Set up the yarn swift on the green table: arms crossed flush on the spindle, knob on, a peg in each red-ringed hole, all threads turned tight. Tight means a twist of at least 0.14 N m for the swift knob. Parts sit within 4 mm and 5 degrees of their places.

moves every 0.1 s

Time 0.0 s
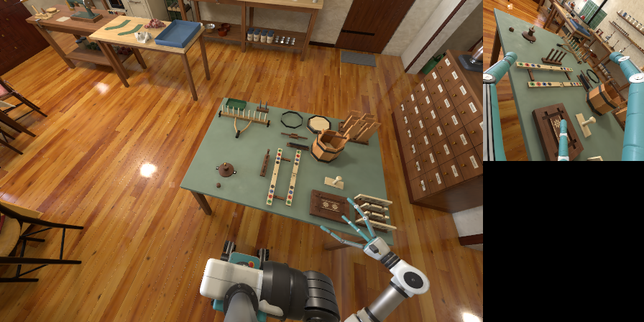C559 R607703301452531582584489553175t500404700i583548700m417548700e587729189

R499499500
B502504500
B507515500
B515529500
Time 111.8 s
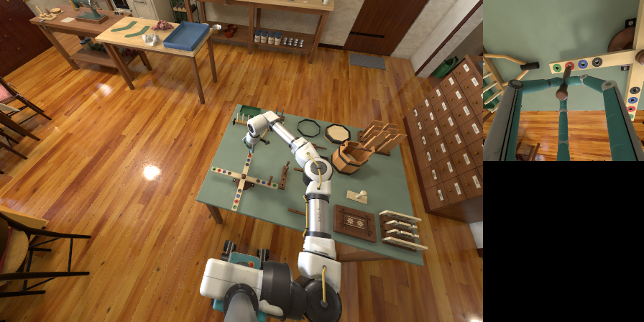C559 R511730412495597522416507446008t500492698i508506699m488507699e567649324

R500503500499500502500t499512496
R499502499
R498501499
R498502499
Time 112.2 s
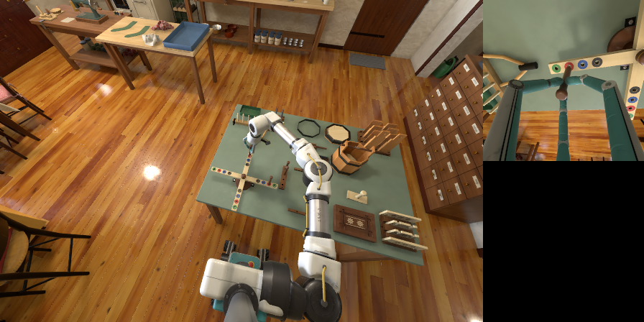C559 R511731413492598521416505446008t500492699i508506699m488507699e568650324

R499503499
R499505499
R499505499
R499506498
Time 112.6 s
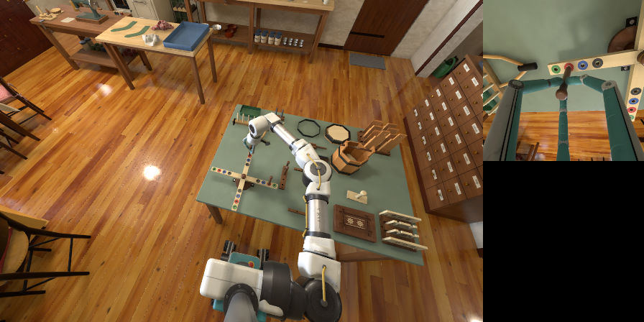C559 R511733413492598521416505446008t500492699i508506699m488507699e567651325

R499506498t499512496i481493492m522489490
R499506498
R499506499
hold
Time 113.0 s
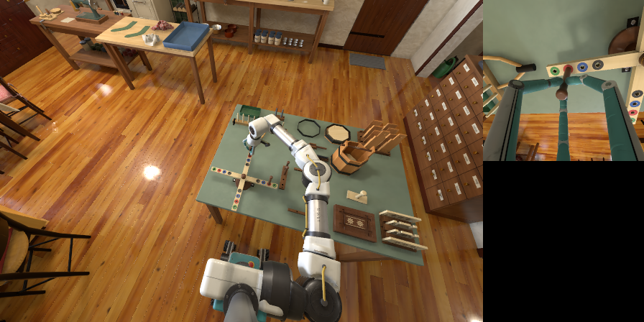C559 R511735412492598521416505446008t500492699i508506699m488507699e567652325

R499502499
R499500499
hold
hold
Rt499511496
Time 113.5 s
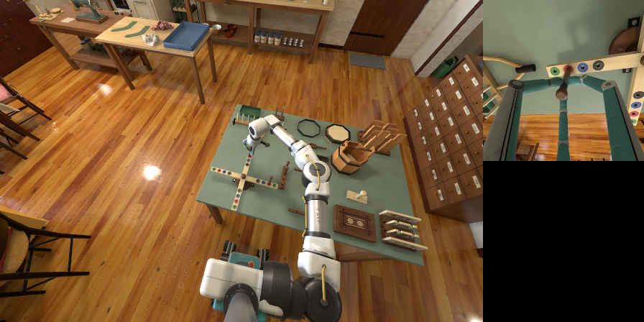C559 R511736413492598521416505446008t500492699i508506699m488507699e567652325

Rt499508497i486495494m517492493
R499498499t500503499i495498498m506497498
R499497499t500499500i501500500m499500500
R499494499i501501500m499500500
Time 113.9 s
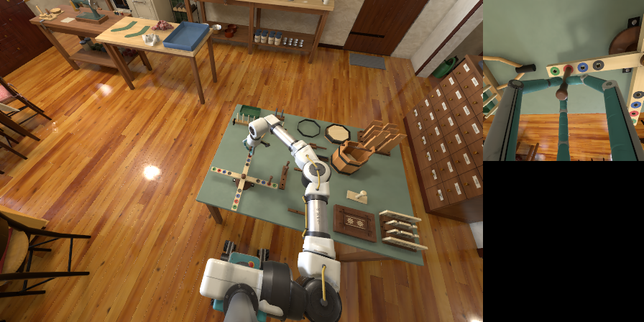C559 R511736413492598521416505446010t500492699i509506699m487508699e567652325

R499491499t500498500i501501500m499501500
R498483499t500498500i502501500m499501500
R499474498t500492500i505503500m495503500
R505462496t500487500i510505500m491505500
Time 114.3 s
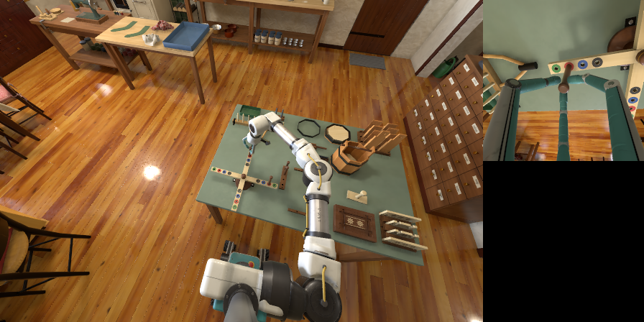C559 R511730412492598521416505446020t500486699i513508699m483510699e568650324

R513456492500501500500t500488500m493504500
R529468485502504499500m497502500
R542488478505507499500m501500500
R552505473508509499500e562487475
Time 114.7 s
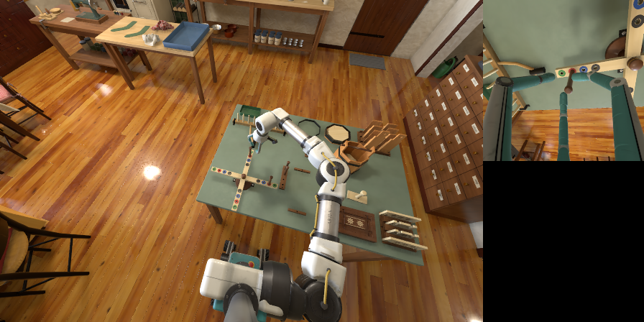C559 R522721408494597525413508451036t500476699i521512699m478513699e579643321

R555512471510509499500e564491470
R555513470510509499500e559492468
R554514470509509499500
R553513472506510500500
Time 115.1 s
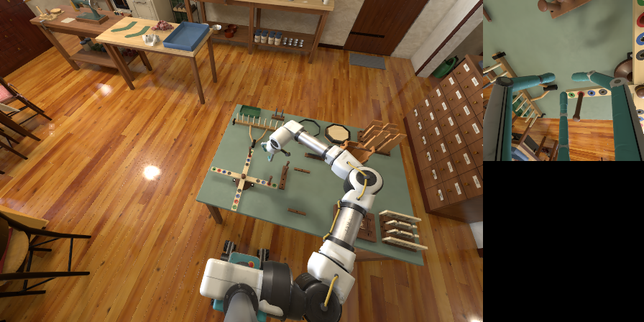C559 R541726399499593536409514462035t500476699i521512699m479513699e599639310

R554514473502510500500
R554513474497510500500
R553515475494509500500
R548523478493509500500
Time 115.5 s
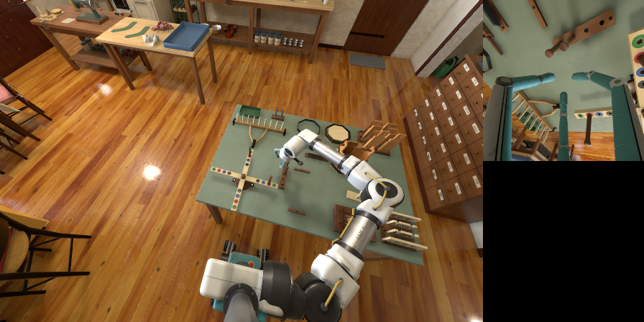C559 R560731391502594534405512472035t500476699i521512699m479513699e612641300

R540532481494508500500
R526540488496506500500e509516494
R512541494e501518501
R502537497
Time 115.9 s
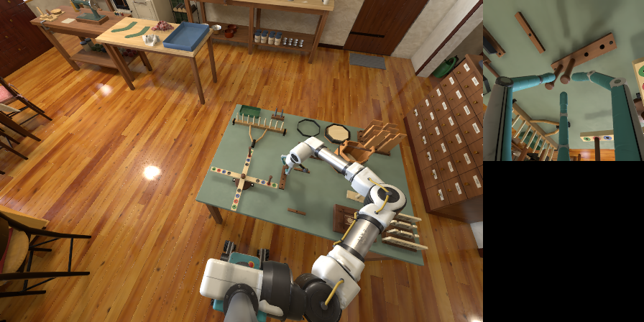C559 R568743387504595530403511478035t500476699i521512699m479513699e615645297

R498530498
R499520499
R499513499
R499506500
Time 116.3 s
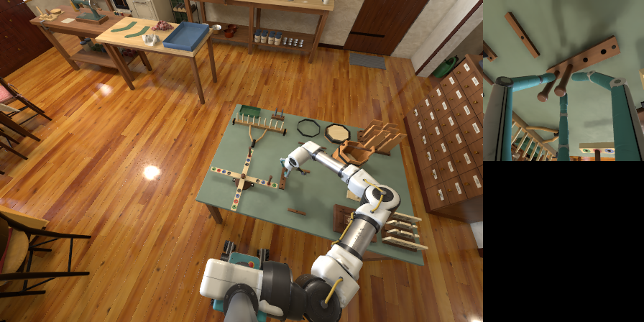C559 R568751387504595530403511478035t500476699i521512699m479513699e615649298

hold
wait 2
Rt500501500i499499500m502499500
Rt500504500i497498500m504497500
hold
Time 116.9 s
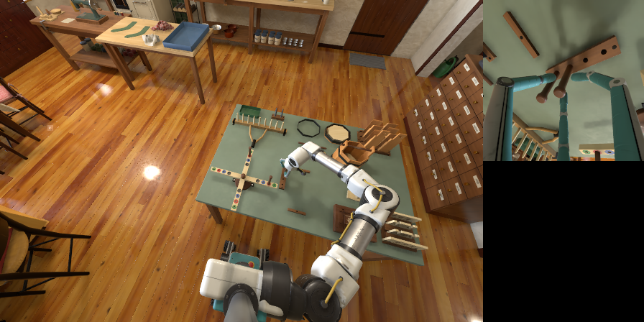C559 R568752387504595530403511478030t500478699i519511699m482511699e615650298

Rt500503500i497498500m504498500
Rt500503500i497498500m504498500
Rt500503500m504498500
Rt500503501i497498501m504498501
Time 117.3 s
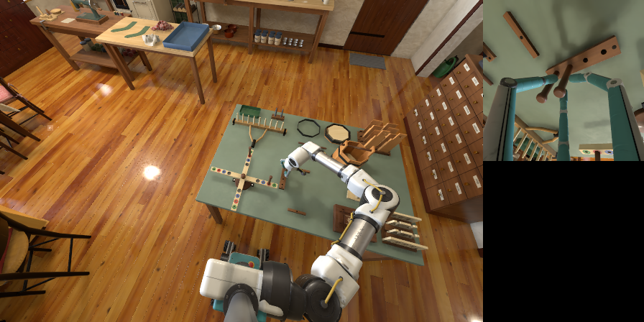C559 R568752387504595530403511478022t500482699i516509699m486508699e615650298

Rt500503501i497498501m504498501
Rt500504500i496498500m504497500
Rt500506500i495498500m505496500
Rt500506500i495498500m505497500
